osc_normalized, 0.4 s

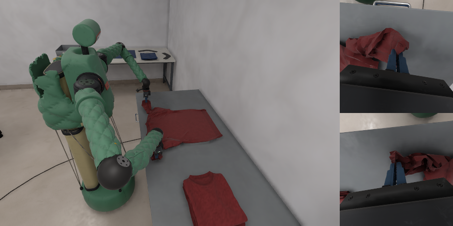R 447 -360 860, 0 1 -100, -15 99 0, 4. L 455 372 862, 0 -1 -100, 16 99 -1, 4. Base. Camera 317 -1151 1814, 21 79 -58, 98 -21 5

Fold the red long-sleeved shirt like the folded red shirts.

[0.139, -0.381, 0.126, -0.006, -0.005, 0.049, 0.95, 0.122, 0.336, 0.150, 0.006, 0.007, -0.046, 0.96, 0.000, 0.000, 0.000]
